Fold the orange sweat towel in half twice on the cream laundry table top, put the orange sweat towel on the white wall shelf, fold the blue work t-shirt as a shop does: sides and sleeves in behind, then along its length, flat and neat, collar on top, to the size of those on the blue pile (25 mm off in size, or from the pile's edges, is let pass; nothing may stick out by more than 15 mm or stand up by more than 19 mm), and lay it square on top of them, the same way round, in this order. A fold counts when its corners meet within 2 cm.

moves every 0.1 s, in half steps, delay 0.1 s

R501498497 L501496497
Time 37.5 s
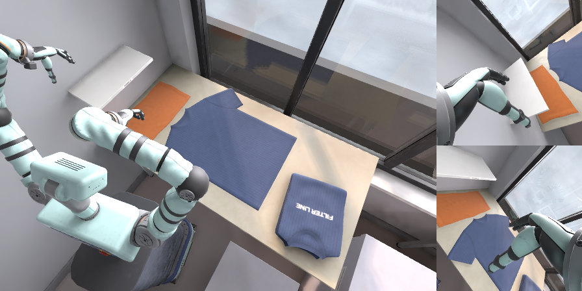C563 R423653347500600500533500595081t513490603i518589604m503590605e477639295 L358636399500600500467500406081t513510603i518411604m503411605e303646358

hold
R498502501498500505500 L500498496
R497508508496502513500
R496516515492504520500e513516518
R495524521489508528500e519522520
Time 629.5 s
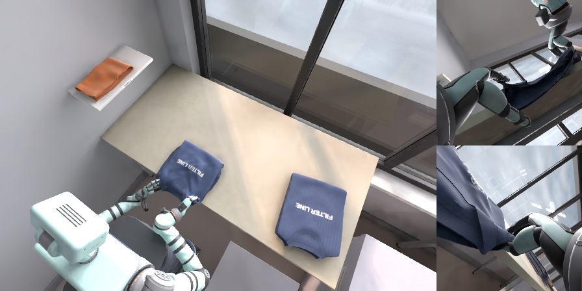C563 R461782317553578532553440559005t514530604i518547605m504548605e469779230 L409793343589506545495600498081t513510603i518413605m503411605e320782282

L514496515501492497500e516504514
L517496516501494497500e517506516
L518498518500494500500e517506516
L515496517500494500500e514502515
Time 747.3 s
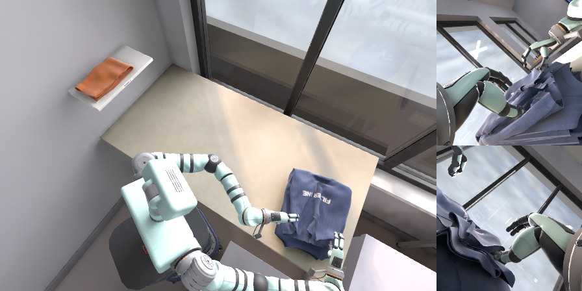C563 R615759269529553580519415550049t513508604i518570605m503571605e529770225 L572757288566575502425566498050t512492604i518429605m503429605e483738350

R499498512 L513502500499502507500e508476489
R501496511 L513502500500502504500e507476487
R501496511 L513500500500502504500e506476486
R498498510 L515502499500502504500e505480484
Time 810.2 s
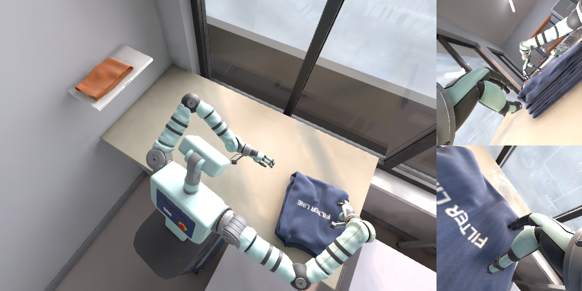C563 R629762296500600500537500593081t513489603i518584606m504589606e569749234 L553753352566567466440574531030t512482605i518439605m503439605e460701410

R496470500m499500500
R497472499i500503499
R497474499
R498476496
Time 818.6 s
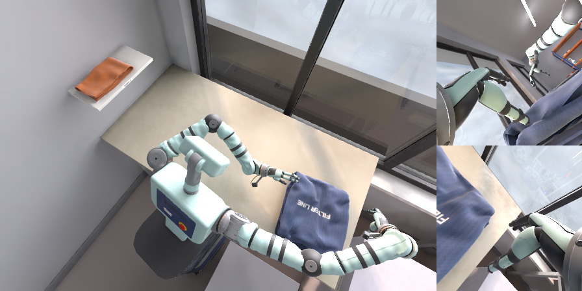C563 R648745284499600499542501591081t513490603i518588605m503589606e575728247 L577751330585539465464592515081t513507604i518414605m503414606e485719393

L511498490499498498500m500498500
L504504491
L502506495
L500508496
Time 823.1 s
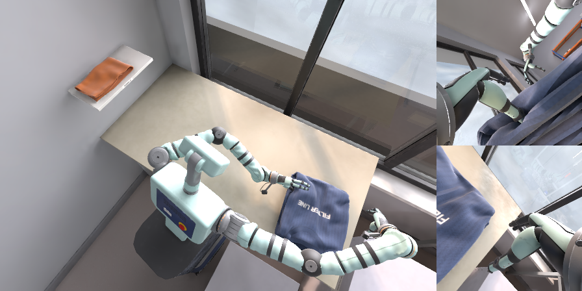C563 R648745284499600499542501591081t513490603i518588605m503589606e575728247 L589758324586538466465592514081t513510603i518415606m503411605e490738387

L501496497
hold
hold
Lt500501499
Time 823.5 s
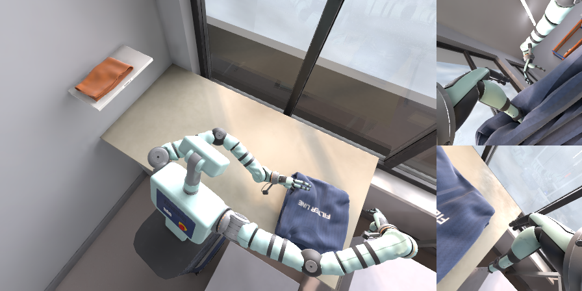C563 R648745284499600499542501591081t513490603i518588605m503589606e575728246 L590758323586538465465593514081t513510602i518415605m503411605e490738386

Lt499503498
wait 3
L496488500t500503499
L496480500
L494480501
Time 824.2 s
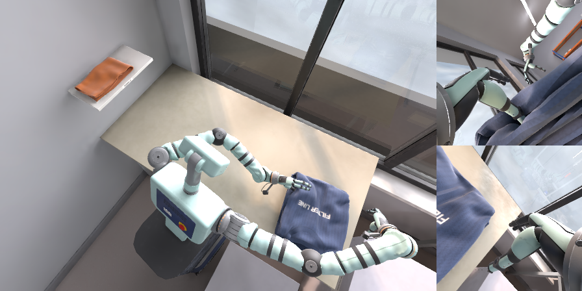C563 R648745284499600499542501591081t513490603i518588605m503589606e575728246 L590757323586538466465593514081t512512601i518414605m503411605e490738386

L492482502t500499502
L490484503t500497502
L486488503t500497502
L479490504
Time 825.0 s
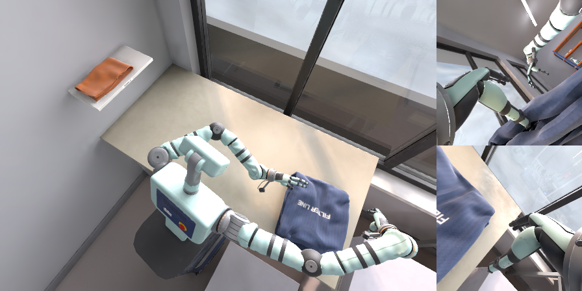C563 R648745284499600499542501591081t513490603i518588605m503589606e575728246 L584753325586538466465593514081t512510603i518414605m503411605e488733392

R491498500t500508502i500497501m500497500 L475492512
R482496504i500495501m500495500e496508491 L475494512501502502500
R469492509502500499500t500507501i500495501e496518482 L475496512503502505500
R462492512i500498500m500496500 L476494514503502505500e487478515
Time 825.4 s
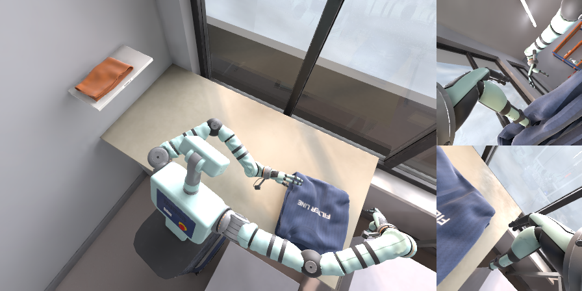C563 R647745284499600499542501591078t513495604i518585606m503587605e574728245 L579752328585538465464592515081t512510603i518414605m503411605e485731397

R459492512i500501499m500496500 L479494515503502505500t500498501i499500500m500502500e487480515
R457490512500498500500m500496500 L478494513503502505500t500497501i500501500m500501500
R458492514i500503498 L477496516503502505500t500492502i500504501m501502500
R457492517i500503498 L478494518503502505500t500497501i500501500m500504500
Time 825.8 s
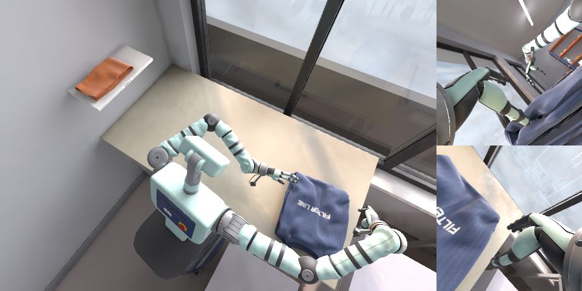C563 R639744287500600500542501591070t513498604i518579607m504582605e572734240 L574752331583543465461590517081t512509604i517415606m503412605e482727401

R455492518t500502500i500507498 L477494516503502505500t500495501m500501500
R454492516503498501500t500507501i500504499m500498500 L477494516503500505500t500500499i500495499m500501500
R454492516t500499500i500503498m500500499 L477496516503500505500t500497500i500498499m500504500
R454494516500498500500t500498500i500501499m500501500 L477496516503502505500i500498499
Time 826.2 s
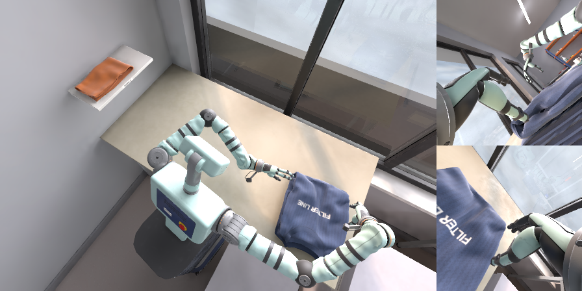C563 R629743291500600500541500591066t513502605i518581607m504580605e570740236 L569751335581548465457588519074t513503605i517418606m503415605e477722406

R453494519i500502499m500501500 L478494518503502505500t500496500i500502499m500505500
R453494519i500503498 L478496518503502505500i500503499m500505500
R453494517501498502500t500499500 L479496515502502504500i500503499m500505500
R453496517 L479496515503502505500t500497500i500495499m500505500
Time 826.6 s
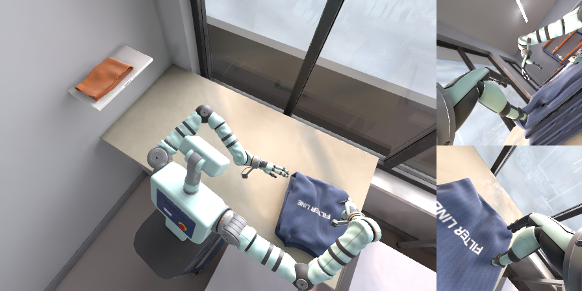C563 R621743295501600500541500591069t513499605i517579607m504581605e569742234 L565751339578551465454586521066t513499605i517422607m503420605e473719409

R453498519t500505501i500505499m500498500 L479496517504502507500t500498500i500494499m500501500
R453496519500498500500t500512501i500501500m500496500 L481496516503502505500t500493500i501500500m500502500
R455498518t500518500i500495501m500494500 L481498516503502505500t500498500i500502499m500505500
R455498518 L482498518504502507500t500497500i500507499
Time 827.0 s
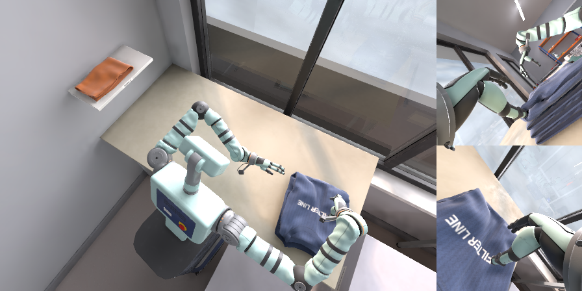C563 R611743299501600500540500592064t513503605i517581607m504579605e568744232 L561751343576555465450584524062t513496605i517419606m503424605e469717412

R455498518501498502500t500489499i500503498m500504500 L484498517504502507500t500497500i500508499m500505500
R457500517 L484500517504502507500i500509500m500504500
R457500517 L484500517504502507500i500505500m500505500
R459500516i500501499 L486500516503502505500t500497500i500505500
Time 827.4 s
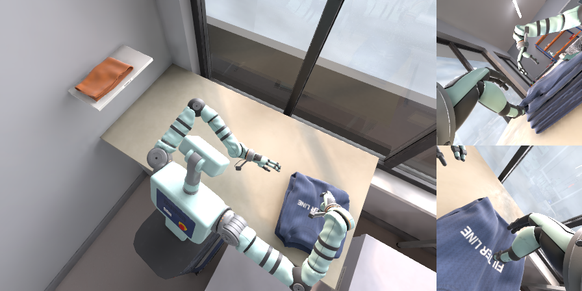C563 R602743303501600500539500592063t513504605i517580606m504579605e567745231 L557752347572560465446580527050t513492605i518429605m503430605e465714414

R461500515 L486500516503502505500i500504500m500505500
R462500514 L486500516503502505500t500497500i500505500
R464500513500498500500 L487500513501502506500t500497500i500505500m500505500
R466500512 L487502515503502505500t500496500i500505500
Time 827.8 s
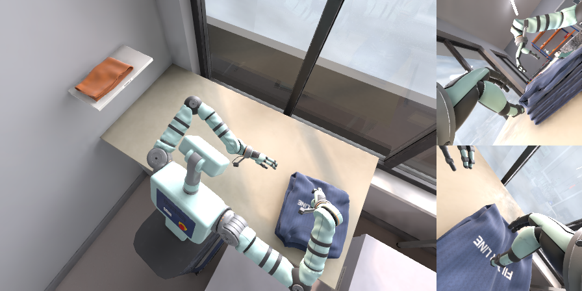C563 R593744307500600500539500592070t513498605i517581605m504581605e566745230 L555753350569564466443577529042t513489605i518434606m503436605e461713416

R470500511 L488500513503502505500t500496500i500503500
R480500505 L492498506t500495500
Lt500497499i500502499m500501499
Lt500498500i501500500m500500499
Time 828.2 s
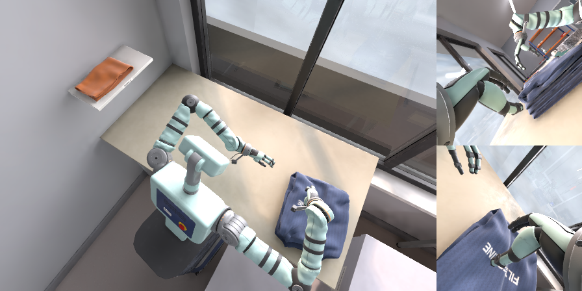C563 R588745309501600500538500592070t513498605i517581605m504581605e566745230 L553753353566567465441575530033t513485605i517439606m503439605e458712418

R497496499 Lt500499500i500499500m500499500
hold
hold
hold
R500494500
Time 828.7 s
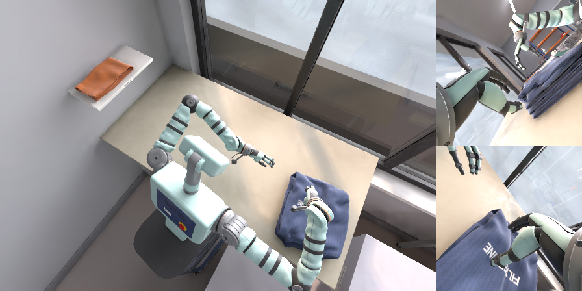C563 R588745309500600500538500592070t513498605i517581605m504581605e566745230 L553753353566567465441575531031t513483605i518439605m503439605e458712418

hold
R497496499
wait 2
R499498507t500504500i500495500m500495500
R501498515
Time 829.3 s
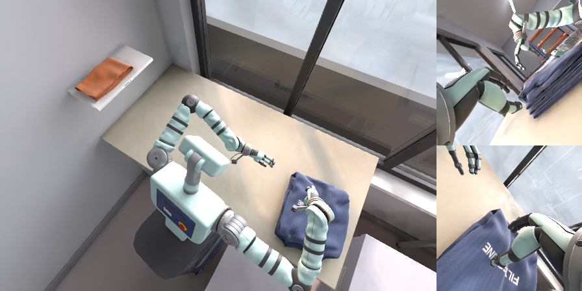C563 R588745309500600500538500592070t513498605i517581605m504581605e566744230 L553753353566567465441575531031t513483605i517439605m503439605e458712418

R503498519t500501500i500499500m500499500
R504500521t500506500i500496500m500498500
R504500521t500501500i500499500m500499500
R503502519t500505500i500496500m500498500
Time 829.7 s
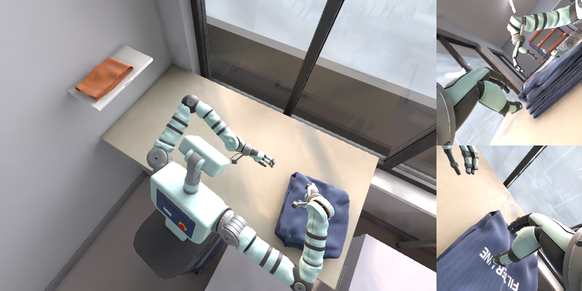C563 R589745313500600500538500592062t513502605i517577605m504577605e567742232 L553753353566567465441575530031t513483605i517439605m503439605e458712418

R503504519t500499500i500501500
R503504519
R503506519
R500506518
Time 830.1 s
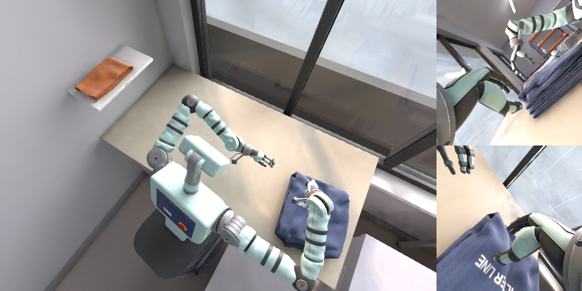C563 R591747318500600500538500592059t513504605i517575605m504575605e569739234 L553753353566567465441575531031t513483605i517439605m503439605e458712418

R500508518e507496510
R501508515
R501508515
R500510513
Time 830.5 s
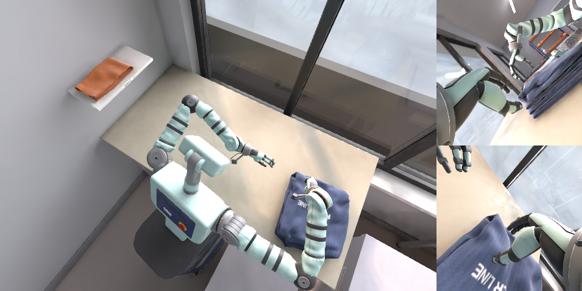C563 R592750321500600500538500592060t513503605i517576605m504575605e570738235 L553753353566567465441575530031t513483605i517439605m503439605e458712418

R499510512500498500500
R496510511
R497512508
R499514507
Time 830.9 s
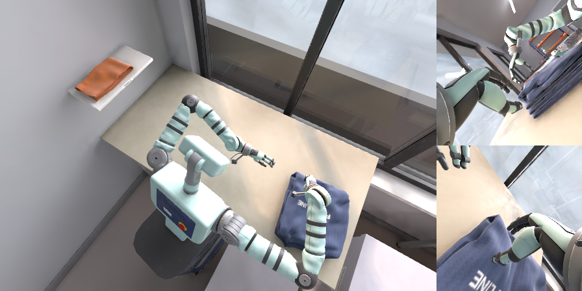C563 R592753325500600500537500593060t513503605i517576605m504575605e570737236 L553753353566567465441575531031t513483605i517439605m503439605e458712418

R497516508
R496518506
R496518504
R495518503
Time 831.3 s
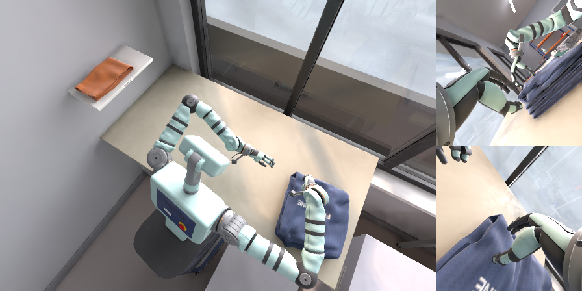C563 R592757326500600500537500593060t513503605i517576605m504575605e570737236 L553753353566567465441575531031t513483605i517439605m503439605e458712418

R493516504
R490516503
R486512503
R486510503
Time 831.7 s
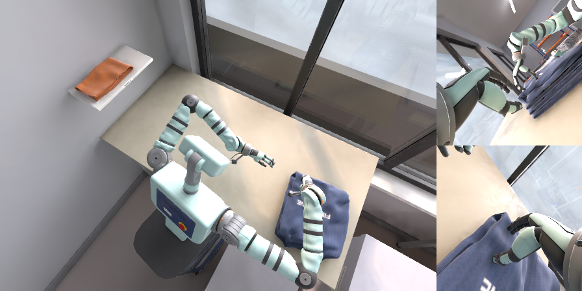C563 R591762327500600500537500593060t513503605i517576605m504575605e570739236 L553753353566567465441575531031t513483605i517439605m503439605e458712418

R485510505
R485508505
R487508502
R491508500m500501500
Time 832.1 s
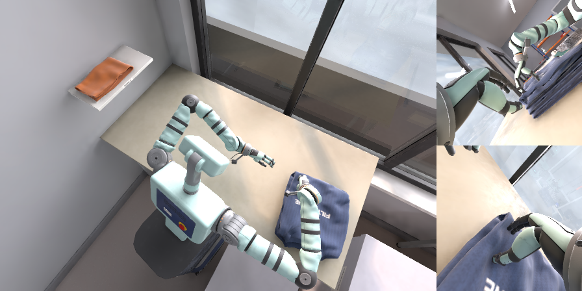C563 R589765328500600500537500593060t513503605i517576605m504575605e570739236 L553753353566567465441575531031t513483605i517439605m503439605e458712418

R496504500
hold
Rt500499499
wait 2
R497500499
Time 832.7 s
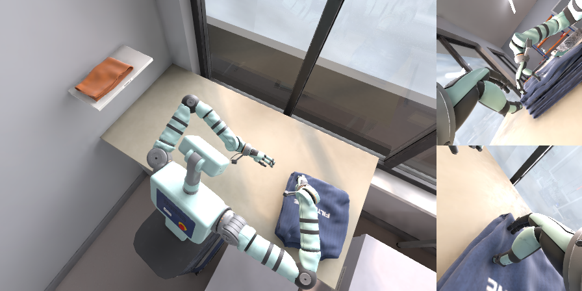C563 R588766329500600500537500593061t512503604i517576605m504576605e570739236 L553753353566567465441575530031t513483605i517439605m503439605e458712418

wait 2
Rt501500501
R496500497
hold
R497500499t501501500
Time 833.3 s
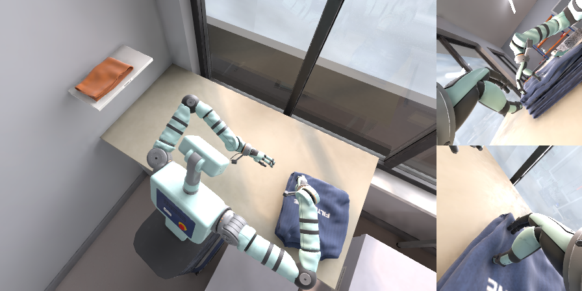C563 R588766329500600500537500593061t512503605i517576605m504576605e570740236 L553753353566567465441575531031t513483605i517439605m503439605e458712418

Rm500499500
R497500499
hold
R496500497t501500500m500500501
hold
R497500499
R497500499
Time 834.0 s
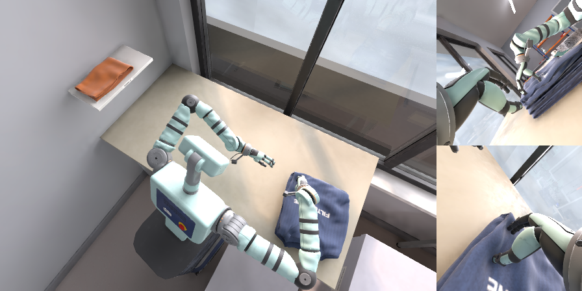C563 R588767329500600500537500593060t513503604i517576605m503576606e570740236 L553753353566567465441575531031t513483605i517439605m503439605e458712418

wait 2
R497488499
R497478499
R497472499t501499501
R497466499
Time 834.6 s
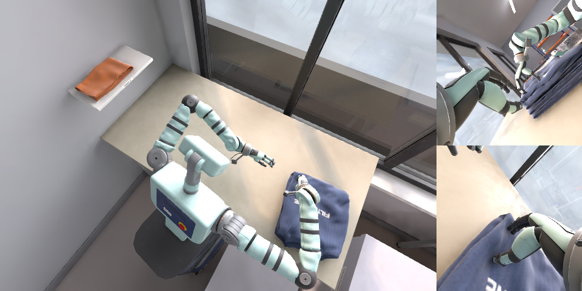C563 R588765329500600500537500593060t513503604i517576605m503576606e570739236 L553753353566567465441575530031t513483605i517439605m503439605e458712418

R496466497t499500500m500500499
R495468498
R497468499t499501499
R497470499
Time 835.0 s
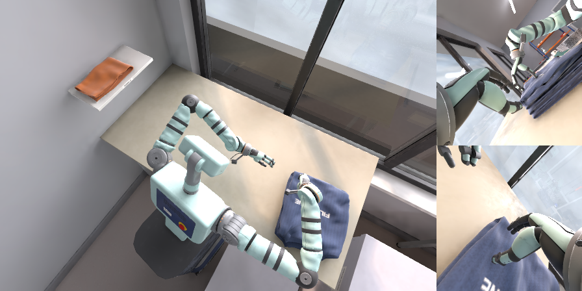C563 R588758329500600500537500593060t513503605i517576605m503576605e570736237 L553753353566567465441575531031t513483605i517439605m503439605e458712418

R497472495
R499472489
R500474482
R500476473
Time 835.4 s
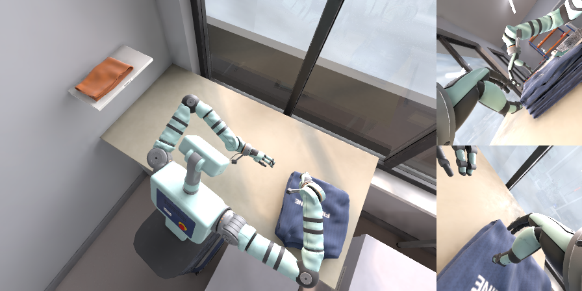C563 R588752327500600500537500593060t512503604i517576605m503576605e570735237 L553753353566567465441575530031t513483605i517439605m503439605e458712418

R500478469500502500500
R499478467
R499482467
R498484470
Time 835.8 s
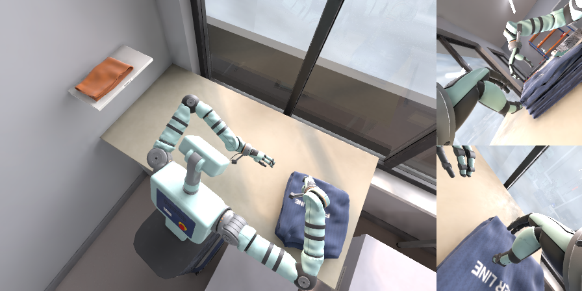C563 R589748321500600501538500592060t512503604i517576605m503576605e570738235 L553753353566567465441575531031t513483605i517439605m503439605e458712418

R497486472
R496488473
R494488474
R493490472
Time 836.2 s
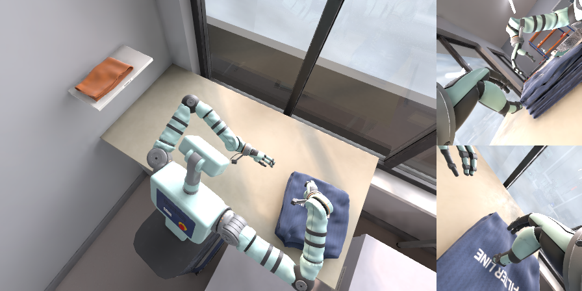C563 R589746315500600500538500592060t512503604i517576605m503576605e568742233 L553753353566567465441575531031t513483605i517439605m503439605e458712418

R494492474
R494492479
R494494487
hold
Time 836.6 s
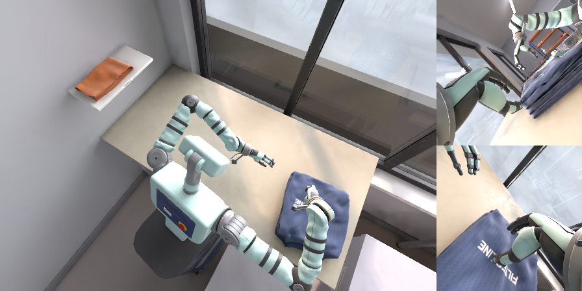C563 R588745309500600500538500592060t512503604i517576605m503576605e567745231 L553753353566567465441575531031t513483605i517439605m503439605e458712418

hold
hold
R483498515497498499500t500495500i500504500m500505500
R467500532496498497500t500489500i500510500m500510500
